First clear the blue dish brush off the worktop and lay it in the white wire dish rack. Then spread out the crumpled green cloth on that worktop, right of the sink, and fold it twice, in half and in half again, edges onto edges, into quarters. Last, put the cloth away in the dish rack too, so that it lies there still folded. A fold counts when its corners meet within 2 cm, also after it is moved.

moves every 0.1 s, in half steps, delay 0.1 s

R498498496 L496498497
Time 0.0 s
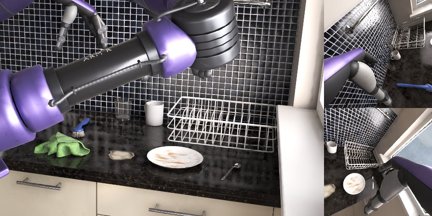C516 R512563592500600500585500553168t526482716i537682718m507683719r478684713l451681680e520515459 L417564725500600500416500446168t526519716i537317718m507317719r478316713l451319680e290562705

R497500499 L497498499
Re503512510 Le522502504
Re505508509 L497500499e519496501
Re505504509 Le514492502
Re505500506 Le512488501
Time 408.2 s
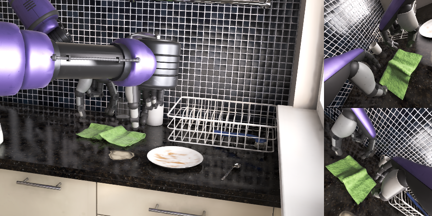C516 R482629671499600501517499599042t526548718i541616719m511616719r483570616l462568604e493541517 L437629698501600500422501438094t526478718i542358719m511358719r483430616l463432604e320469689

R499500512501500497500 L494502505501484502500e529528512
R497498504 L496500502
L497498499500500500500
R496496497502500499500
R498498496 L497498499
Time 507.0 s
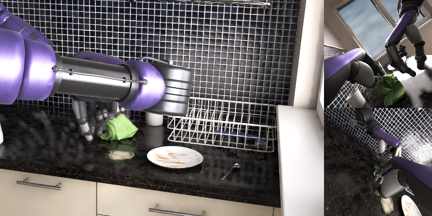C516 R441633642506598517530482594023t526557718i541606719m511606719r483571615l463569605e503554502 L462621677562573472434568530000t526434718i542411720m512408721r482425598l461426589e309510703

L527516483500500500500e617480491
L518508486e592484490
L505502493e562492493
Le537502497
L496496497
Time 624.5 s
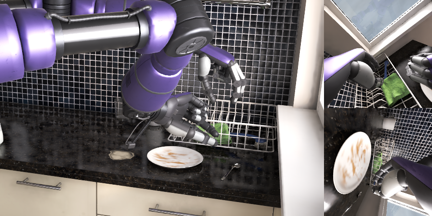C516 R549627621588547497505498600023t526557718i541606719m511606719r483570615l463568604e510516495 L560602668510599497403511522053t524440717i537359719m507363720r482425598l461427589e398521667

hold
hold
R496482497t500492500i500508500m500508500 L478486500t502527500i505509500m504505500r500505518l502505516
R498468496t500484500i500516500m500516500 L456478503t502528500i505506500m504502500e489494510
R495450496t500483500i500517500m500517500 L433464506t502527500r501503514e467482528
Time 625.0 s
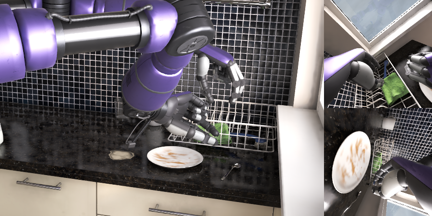C516 R549624621589546497505498600037t526550718i541614719m511614719r483570615l463568604e510513495 L556601668510599498403510522068t526459718i541365719m510366720r482430612l463432601e394517671

R493442495 L419454504r500500504
R497440490 L410458504t500505500
R502436490 L410460504
R502438487 L406468506
R501442484 L405474504497502508500
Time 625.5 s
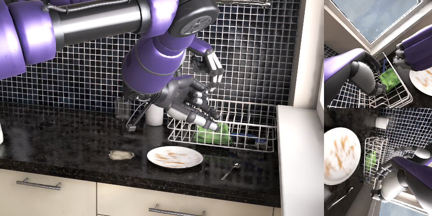C516 R549608619588547497504498600059t526539718i541624719m511625719r483570615l463568604e510502489 L533591669513599499403513522080t526471718i542365719m511365720r482430616l463432605e369504687

R503446480 L404480503
R504450478 L404486503498500510500
R506450477 L402490502e459492517
R507448478 L402486499497500511500e463468506
R505450479 L407484499e470454498
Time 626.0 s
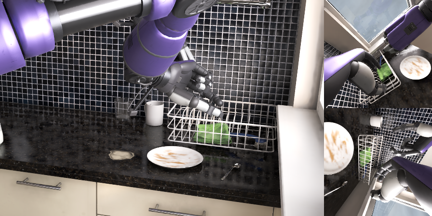C516 R551594614589546498504498600059t526539718i541624719m511625719r483570615l463568604e511491481 L507587670512599500404512524080t526471718i542365719m511365720r482430616l463432605e346494694

R502458478 L416486499e477460494
R503466485 L435490500497496511500e490476494
R502476490 L453496500e509494495
L477496499e525504496
R501496497 L492498497e537514497
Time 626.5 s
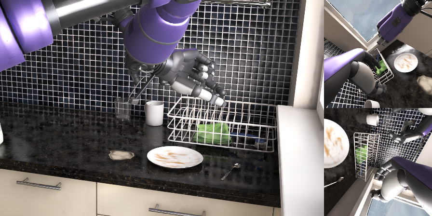C516 R551587610588547497504498600059t526539718i541624719m511625719r483570615l463568604e512486477 L492585670509600499403509523080t526471718i542365719m511365720r482430616l463432605e334484694

Le539518497
hold
hold
hold
hold
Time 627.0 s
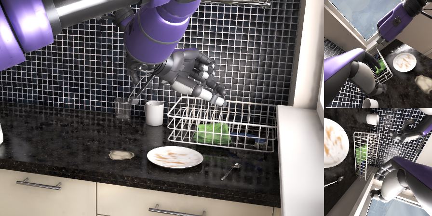C516 R551587610588547497505498600059t526539718i541624719m511625719r483570615l463568604e511486477 L492585669507600498403507522080t526471718i542365719m511365720r482430616l463432605e336484694

hold
hold
hold
hold
hold
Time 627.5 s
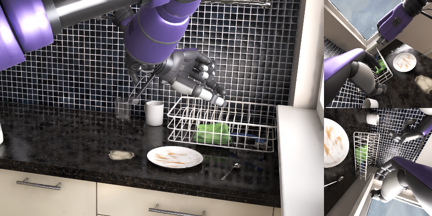C516 R552587610588547497505498600059t526539718i541624719m511625719r483570615l463568604e511486477 L492585669507600499403507522080t526471718i542365719m511365720r482430616l463432605e336484694

hold
hold
hold
hold
hold
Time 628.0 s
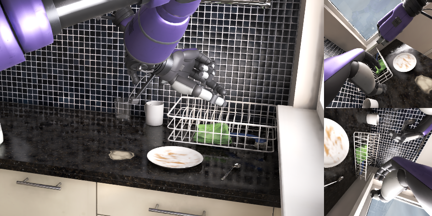C516 R552587610588547497505498600059t526539718i541624719m511625719r483570615l463568604e511486477 L492585669507600499403507522080t526471718i542365719m511365720r482430616l463432605e336484694

done
